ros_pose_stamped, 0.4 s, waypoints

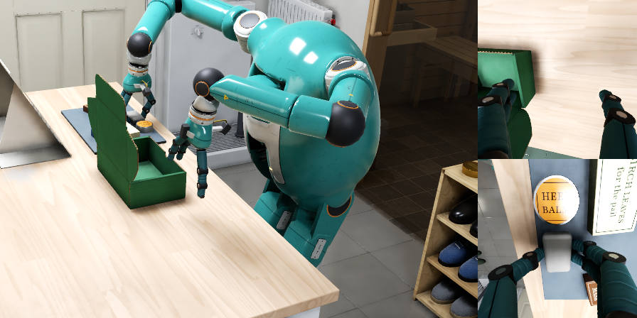R 359 -359 29, 1 -10 -99, 100 6 0, 37, tips 0 -27 145, 12 27 146, -12 27 146. L 460 219 134, 10 -16 -98, 1 99 -16, 126, tips 0 75 145, 12 -74 147, -12 -74 146. Base. Camera 1115 1517 900, -47 -77 -44, -87 49 7
right_pose: {position: {x: 0.3594, y: -0.3586, z: 0.0289}, orientation: {x: 0.684, y: 0.728, z: -0.034, w: 0.037}}
right_gripper: {position: 0.0370}
right_thumb: {thumb_x: 0.0000, thumb_y: -0.0269, thumb_z: 0.1449}
right_index: {index_x: 0.0115, index_y: 0.0274, index_z: 0.1463}
right_middle: {middle_x: -0.0115, middle_y: 0.0271, middle_z: 0.1463}
left_pose: {position: {x: 0.4600, y: 0.2195, z: 0.1337}, orientation: {x: 0.003, y: 0.996, z: -0.081, w: 0.049}}
left_gripper: {position: 0.1261}
left_thumb: {thumb_x: 0.0000, thumb_y: 0.0752, thumb_z: 0.1454}
left_index: {index_x: 0.0115, index_y: -0.0738, index_z: 0.1466}
left_middle: {middle_x: -0.0115, middle_y: -0.0736, middle_z: 0.1465}
base: {forward: 0.0000, left: 0.0000, turn_left: 0.000}

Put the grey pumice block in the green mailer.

right_pose: {position: {x: 0.3636, y: -0.3515, z: 0.0721}, orientation: {x: 0.669, y: 0.741, z: -0.033, w: 0.038}}
right_gripper: {position: 0.0225}
right_thumb: {thumb_x: 0.0000, thumb_y: -0.0140, thumb_z: 0.1418}
right_index: {index_x: 0.0115, index_y: 0.0181, index_z: 0.1437}
right_middle: {middle_x: -0.0115, middle_y: 0.0177, middle_z: 0.1437}
left_pose: {position: {x: 0.4599, y: 0.2192, z: 0.1336}, orientation: {x: 0.003, y: 0.996, z: -0.081, w: 0.048}}
left_thumb: {thumb_x: 0.0000, thumb_y: 0.0749, thumb_z: 0.1451}
left_index: {index_x: 0.0115, index_y: -0.0741, index_z: 0.1465}
left_middle: {middle_x: -0.0115, middle_y: -0.0740, middle_z: 0.1463}
base: {forward: 0.0001, left: -0.0001, turn_left: 0.000}
